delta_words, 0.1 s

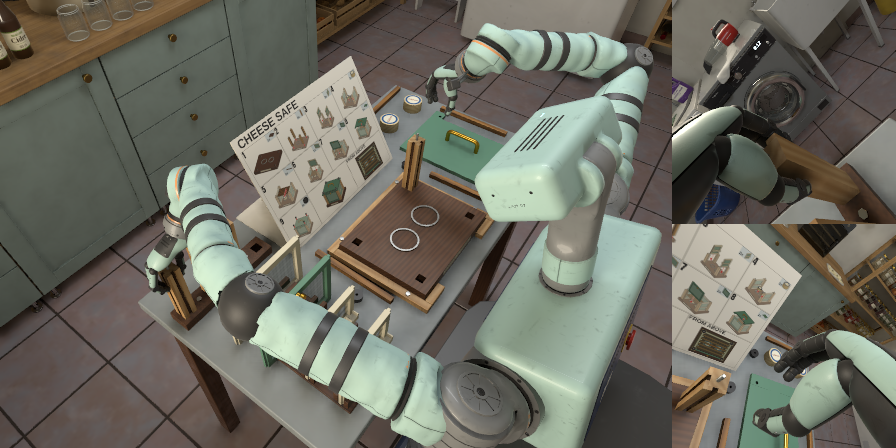R 225 640 895, 0 100 -1, -46 0 89, 41, tips 13 13 104, 20 66 105, 5 66 105. L -317 774 531, 0 100 1, 61 -1 80, 27, tips 13 -19 105, 20 -58 106, 5 -58 106. Base. Camera 917, 0 76 65, 100 0 0

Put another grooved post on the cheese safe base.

R right 0 open 1t500499500i500501500m500500500 L down 1 away 1 close 14t501491498i499503498m500501498
